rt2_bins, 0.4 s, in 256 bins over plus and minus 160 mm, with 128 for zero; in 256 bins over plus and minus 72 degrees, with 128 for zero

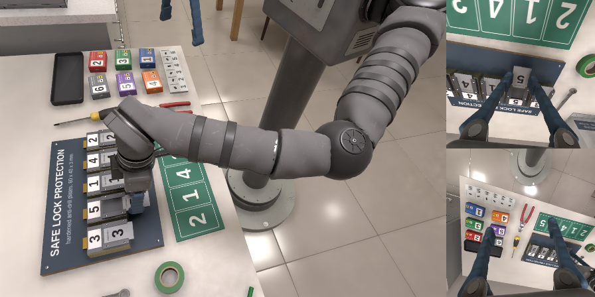R 400 -115 1058, 0 0 -100, -20 98 0, 124. L 666 187 859, 14 -4 -99, 26 97 0, 35. Camera 696 495 1448, -39 -46 -80, -85 52 12

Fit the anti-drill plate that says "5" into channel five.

0 128 128 128 128 128 128 0 129 128 128 128 128 128 156
